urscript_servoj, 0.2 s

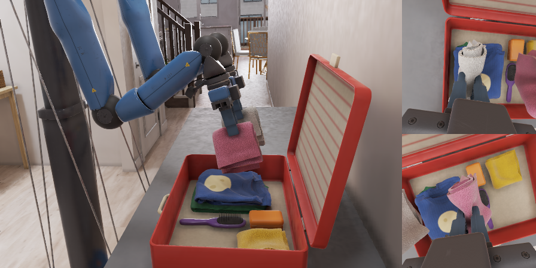R joints -10 7 119 -7 -109 7, 504 -171 264, 30 -7 -95, -2 -100 7, 12. L joints -31 14 109 -6 -106 28, 499 -11 260, 30 -6 -95, -2 -100 6, 14. Torso joints 810. Base. Camera 631 -1095 574, -22 92 -32, 98 21 -4
servoj([-0.1731, 0.1296, 2.0734, -0.1293, -1.9084, 0.1226]) # right
rq_move(223) # right
servoj([-0.5426, 0.2446, 1.9029, -0.1107, -1.8500, 0.4893]) # left
rq_move(218) # left
set_torso([0.810])
set_base([0.000, 0.000, 0.0000])

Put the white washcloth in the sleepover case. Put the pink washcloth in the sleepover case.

servoj([-0.1777, 0.1286, 2.0772, -0.1320, -1.9107, 0.1288]) # right
rq_move(233) # right
servoj([-0.5406, 0.2409, 1.9098, -0.1095, -1.8514, 0.4862]) # left
rq_move(232) # left
set_base([0.002, -0.045, -0.0110])
